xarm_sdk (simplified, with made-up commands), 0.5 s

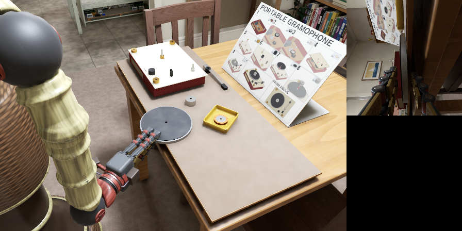R 492 -179 36, 82 57 -1, -1 -1 -100, 26. Base. Camera 294 -766 658, 32 69 -65, 91 -42 0
arm.set_servo_cartesian([492.4, -179.4, 36.2, -90.5, 0.0, -55.3])
arm.set_gripper_position(167)
base.move(0.0, 0.0, 0.0)

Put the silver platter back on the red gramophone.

arm.set_servo_cartesian([492.7, -179.6, 36.1, -90.6, -0.1, -55.4])
arm.set_gripper_position(0)
